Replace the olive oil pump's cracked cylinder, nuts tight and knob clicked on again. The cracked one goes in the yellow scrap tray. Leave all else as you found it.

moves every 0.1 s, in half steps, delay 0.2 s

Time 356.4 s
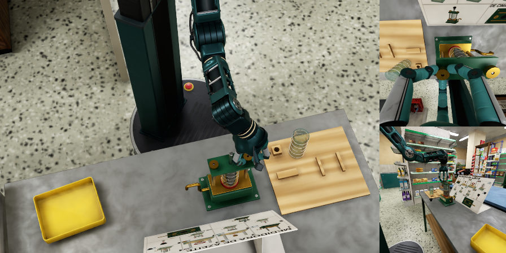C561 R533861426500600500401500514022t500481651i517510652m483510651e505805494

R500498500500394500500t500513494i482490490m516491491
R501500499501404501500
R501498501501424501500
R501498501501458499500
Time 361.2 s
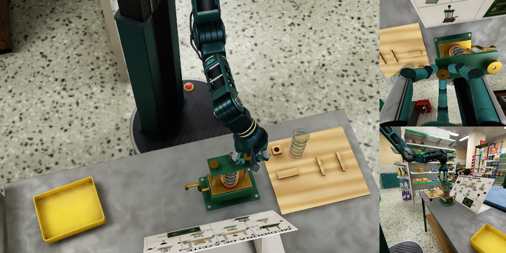C561 R533861426500600500409500542026t500479652i518511653m482511652e505808498

R500500500500432500500
R500500500500400500500
R501500499500388500500
R501498499500390500500
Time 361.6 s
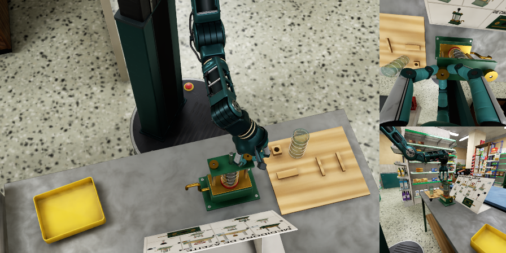C561 R533861426500600500401500512021t500481651i516509652m484509651e505806495

R501498499500398500500i483490491
R503500500500410500500t500510496i487493494m512493494
R501498501500446500500t500503499i496497498m504497498
Rt500499500i501500500m499500500
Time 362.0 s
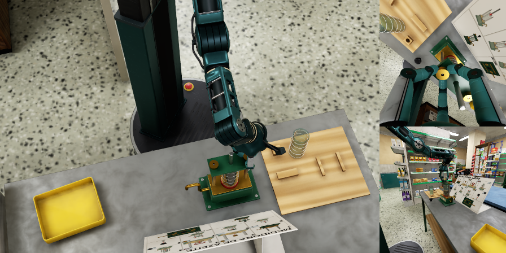C561 R533861426500600500424500435021t500481651i516509652m484509651e509788478

R501500501501498501500t500498500
R501500501501504501500t500498500i501501500m499501500
R500500500500536500500t500498500i501501500m499501500
R500500500499570501500t500498500i502501499m498501499
